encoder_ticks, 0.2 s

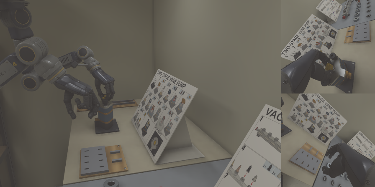R joints 24 -12 -3 134 13 -87 -19, 345 -254 1051, 0 0 -100, 100 0 0, 36, tips 15 21 124, 23 72 125, 6 73 125, -10 40 66, -21 39 60. L joints 41 10 -51 105 29 -78 -31, 439 90 997, 2 -2 -100, -70 71 -3, 16, tips 14 -33 123, 24 -63 125, 6 -64 124, -10 -43 56, -22 -42 51. Torso joints 752. Base. Camera 379 -959 1308, 21 94 -27, 97 -22 -2
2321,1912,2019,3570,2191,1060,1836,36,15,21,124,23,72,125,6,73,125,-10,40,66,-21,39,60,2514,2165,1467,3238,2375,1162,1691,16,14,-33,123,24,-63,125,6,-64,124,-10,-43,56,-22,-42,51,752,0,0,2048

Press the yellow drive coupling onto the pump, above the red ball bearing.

2320,1916,2018,3570,2189,1056,1839,36,15,21,124,24,72,125,6,72,125,-10,40,66,-21,39,60,2517,2152,1466,3215,2368,1176,1675,0,19,-62,110,21,-48,120,5,-48,118,-10,-42,56,-21,-41,52,751,0,0,2048
